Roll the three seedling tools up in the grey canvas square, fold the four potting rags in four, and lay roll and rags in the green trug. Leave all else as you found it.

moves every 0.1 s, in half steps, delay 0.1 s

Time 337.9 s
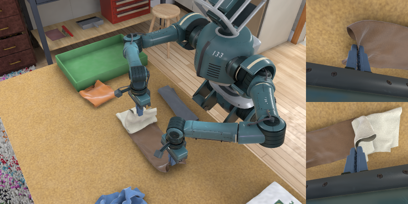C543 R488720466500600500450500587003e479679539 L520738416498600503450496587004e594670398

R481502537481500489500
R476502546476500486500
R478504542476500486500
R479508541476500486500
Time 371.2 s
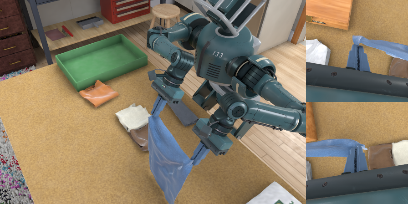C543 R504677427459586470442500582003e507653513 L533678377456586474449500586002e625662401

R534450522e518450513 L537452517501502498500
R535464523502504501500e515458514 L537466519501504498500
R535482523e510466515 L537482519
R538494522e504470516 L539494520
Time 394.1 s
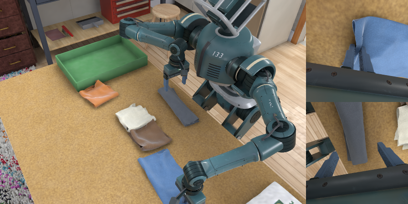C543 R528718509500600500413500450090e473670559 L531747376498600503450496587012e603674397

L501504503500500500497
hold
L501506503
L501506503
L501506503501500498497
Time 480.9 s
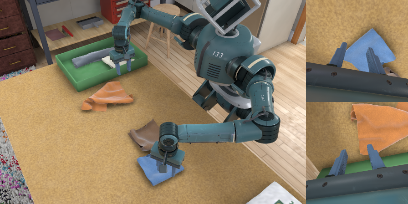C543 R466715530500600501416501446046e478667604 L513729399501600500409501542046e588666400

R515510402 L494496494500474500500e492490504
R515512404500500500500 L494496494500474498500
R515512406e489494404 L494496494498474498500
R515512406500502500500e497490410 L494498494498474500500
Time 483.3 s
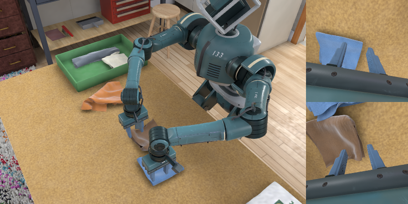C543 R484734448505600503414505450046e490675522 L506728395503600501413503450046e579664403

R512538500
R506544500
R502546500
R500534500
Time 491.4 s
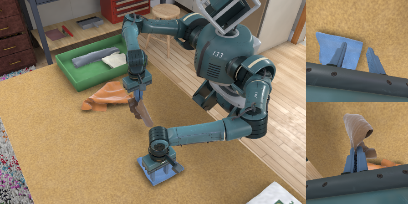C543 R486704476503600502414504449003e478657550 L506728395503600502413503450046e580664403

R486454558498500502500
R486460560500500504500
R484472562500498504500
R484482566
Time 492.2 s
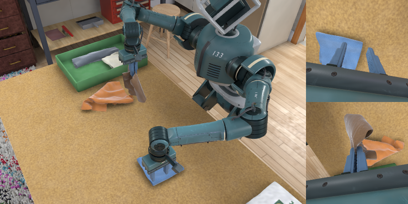C543 R479694505499600499415498448003e475655579 L506728395503600502413503450046e580664403

R479500587498498504500
R477500593e517514595
R475500593500500502500e523514593 L500500502
R475500595500500502500
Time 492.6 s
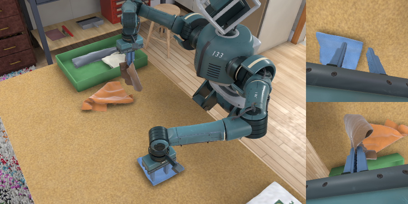C543 R474694525496600498415496448003e478659599 L506728395503600502413503450046e580664403

R475498597498498502500 L500500500
R475498597498498504500
R477500597
R479500597500498502500
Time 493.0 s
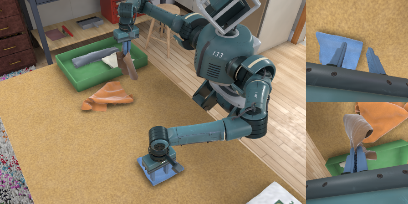C543 R469694544494600496416493447003e484664613 L506728395503600502413503450046e580664403

R481500593500498502500
R483500592498500504500
R485500588498500504500
R488500586500498502500
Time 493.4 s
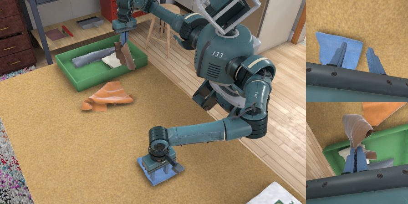C543 R465694567492599494416490446003e498672631 L506728395503600502413503450046e580664403

R492502582500498502500
R494506580
R498510578500498500500
R500514576500498500500
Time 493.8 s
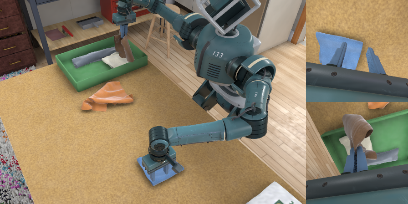C543 R464695582491599494417489446003e506677638 L506728395503600502413503450046e580664403

R502518576
R504520574500498502500e549530521
R506522574e551526522
R506520566e553514522
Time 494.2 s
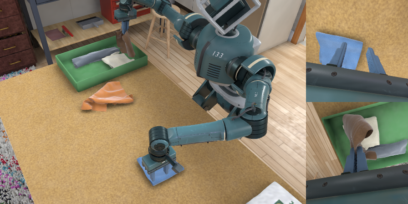C543 R464699599490599493418488444003e517682644 L506728395503600502413503450046e580664403

R505510538500500500500
R502502512
hold
hold
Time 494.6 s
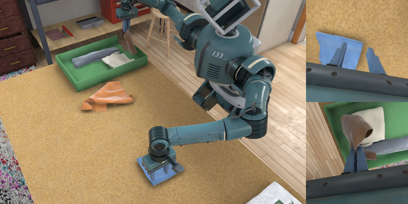C543 R465701606490599494418488444003e524684647 L506728395503600502413503450046e580665403

hold
hold
hold
hold
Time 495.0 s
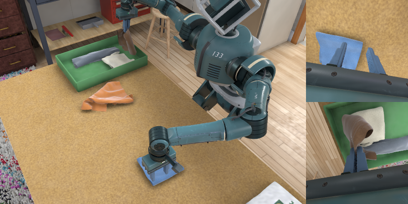C543 R465701606490599494418488444003e524684647 L506728395503600501413503450046e580665403

hold
hold
hold
hold
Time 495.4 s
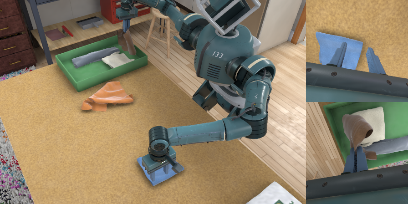C543 R465701606490599494418488444003e524684647 L506728395503600501413503450046e580665403

hold
hold
hold
hold
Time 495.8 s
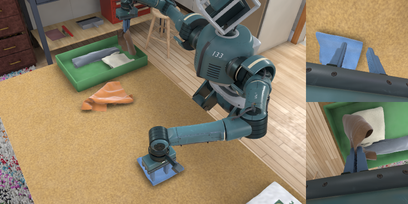C543 R465701606490599494418488444003e524684647 L506728395503600501413503450046e580665403

hold
hold
hold
hold
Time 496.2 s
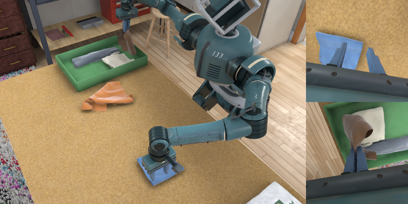C543 R465701606490599494418488444003e524684647 L506728395503600501413503450046e580665403

hold
hold
hold
hold
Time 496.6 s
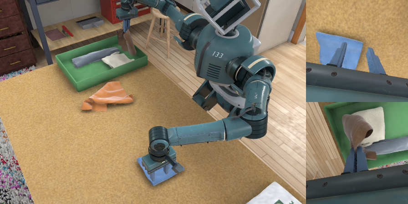C543 R465701606490599494418488444003e524684647 L506728395503600501413503450046e580665403

hold
hold
hold
hold
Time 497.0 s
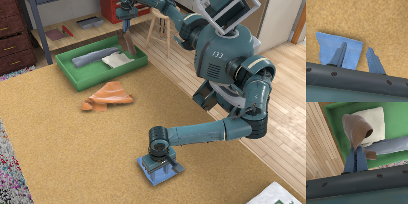C543 R465701606490599494418488444003e524684647 L506728395503600501413503450046e580665403

hold
hold
R500516502500500498500
R500532502502500496500
R500538502504500494500
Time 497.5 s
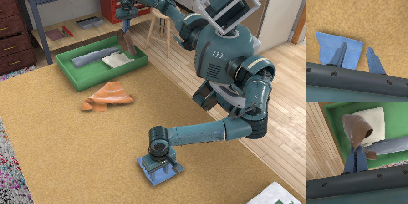C543 R465703606491599494418489444003e525684647 L506728395503600501413503450046e580665403

R500536502504500494500
R496532498506500492500
R490528494506500490500
R482526487508498490500
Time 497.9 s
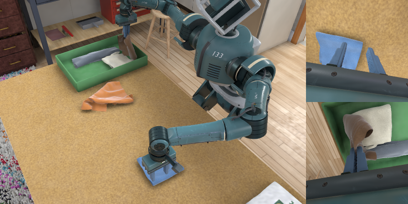C543 R464711606497600498417496444003e523683646 L506728395503600501413503450046e580665403

R476526485508500490500
R476524483506500490500
R478522485506500490500
R480520485506500490500
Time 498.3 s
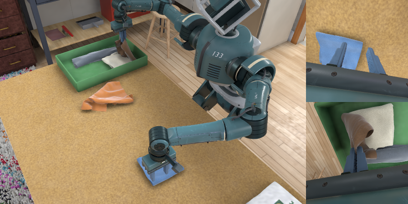C543 R460716603504600503417505444003e517681644 L506728395503600501413503450046e580665403

R480518483508500490500
R478518483508500490500
R478520483506500490500
R478522483506500490500
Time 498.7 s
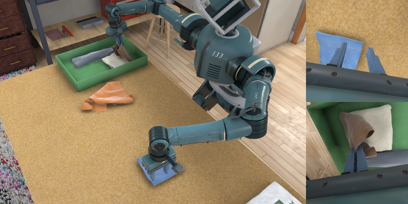C543 R456720600512599508418514444003e509679640 L506728395503600501413503450046e580665403

R478524483506500490500
R478526483506500490500
R478524485506500490500
R480524485508498490500
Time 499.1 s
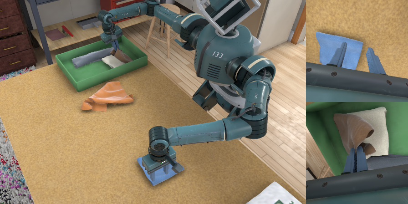C543 R451725596520597513419523445003e500679634 L506728395503600501413503450046e580665403

R482524485508498490500
R482524485506500492500
R482524487504500492500
R484524488504500492500
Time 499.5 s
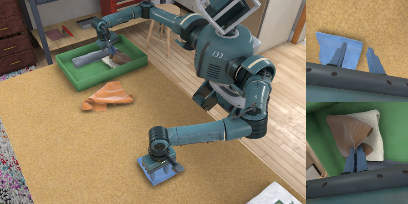C543 R446731593527594518422533447003e492679626 L506728395503600501413503450046e580665403

R486522488506500492500
R486522490506500494500
R488520492504500494500
R494512494502500496500
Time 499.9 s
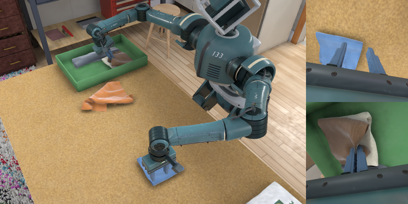C543 R443736590532592522424539448003e487680620 L506728395503600501413503450046e580665403

Re492494494
hold
hold
hold
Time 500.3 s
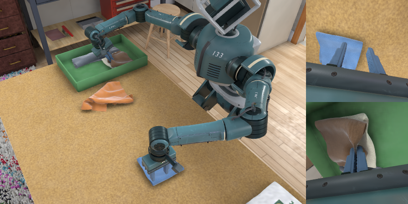C543 R443737590534591523424541449003e486680619 L506728395503600501413503450046e580664403

hold
R496502500500500500537
R494504498
R494502496
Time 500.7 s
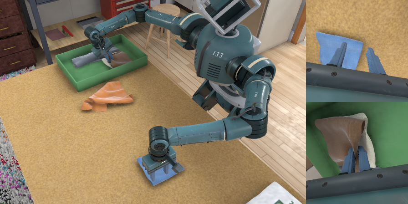C543 R442738590534591523424541449019e486680619 L506728395503600501413503450046e580664403

R494500496
R494498496
R496498496
R496496498
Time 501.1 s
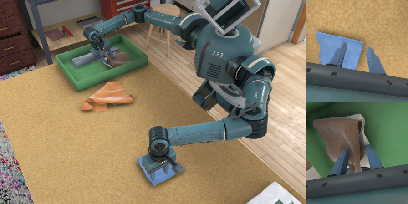C543 R441737589534591523425541449040e485680618 L506728395503600501413503450046e580664403

R496492498
R496484496498500504500
R494476496494500510500
R494470498492500512500
